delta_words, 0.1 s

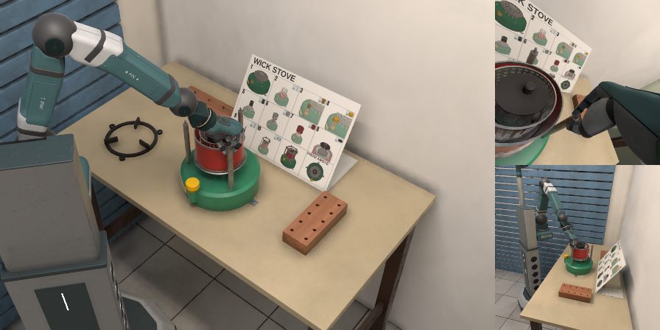R -52 1192 1277, 3 100 1, 98 -3 20, 3, tips 14 34 125, 16 60 125, 7 44 64. Base. Camera 1427, 0 70 71, 100 0 0

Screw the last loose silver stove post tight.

R right 0 tipaway 0 open 6t497496500i502505500m500500503 B500500500
